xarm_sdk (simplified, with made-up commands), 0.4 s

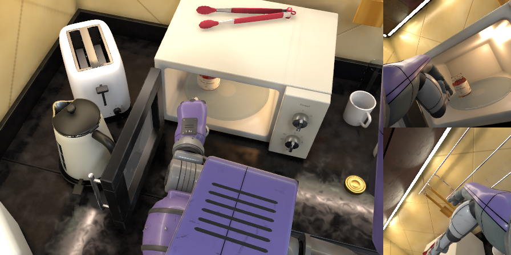R 570 -118 415, 20 98 -4, 97 -20 12, 96, tips 15 -12 123, 21 106 124, 4 106 125, -13 107 122. L 510 339 120, 73 7 -68, -64 -28 -72, 0, tips 21 -44 80, 17 -47 124, 6 -44 75, -10 -40 66. Camera -84 181 887, 57 18 -80, 32 -95 2
right.set_servo_cartesian([570.3, -118.4, 415.2, 109.8, -82.8, 148.6])
right.set_gripper_position(850)
right.move_thumb(14.9, -12.0, 123.1)
right.move_index(21.1, 105.6, 124.2)
right.move_middle(3.9, 106.3, 125.3)
right.move_ring(-12.5, 106.7, 121.6)
left.set_servo_cartesian([510.3, 339.0, 119.9, -133.4, -9.2, -76.0])
left.set_gripper_position(0)
left.move_thumb(20.7, -43.7, 80.3)
left.move_index(17.4, -46.7, 124.2)
left.move_middle(6.1, -43.8, 74.6)
left.move_ring(-9.7, -40.2, 65.9)

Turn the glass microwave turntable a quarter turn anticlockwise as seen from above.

right.set_servo_cartesian([570.8, -118.2, 415.0, 109.9, -82.8, 148.5])
left.set_servo_cartesian([569.3, 356.3, 90.0, -138.1, 3.4, -77.6])
left.move_thumb(21.3, -43.8, 80.1)
left.move_index(17.1, -47.8, 124.9)
left.move_middle(6.0, -43.4, 74.6)
left.move_ring(-9.7, -40.2, 65.8)
